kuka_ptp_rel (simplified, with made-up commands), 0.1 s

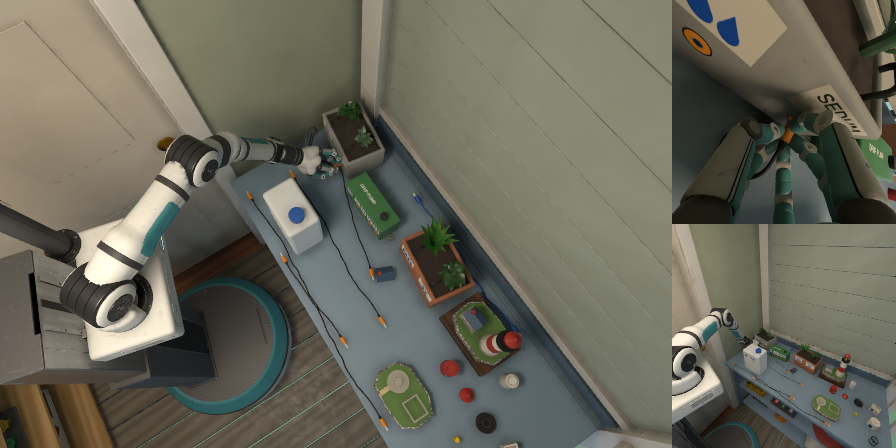R joints -41 81 69 -97 37 -133, 691 351 42, 74 -15 -66, -18 -98 3, 7, tips 0 -13 146, 22 -6 145, 7 10 146, -7 7 144, -10 -3 144. Torso joints 874. Base. Camera 529 -333 1474, 7 32 -95, 95 -32 -4

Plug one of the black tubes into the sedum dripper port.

PTP_REL {A1 1.25, A2 -1.08, A3 2.22, A4 -7.77, A5 -2.72, A6 9.88}
GRIP(10.4)
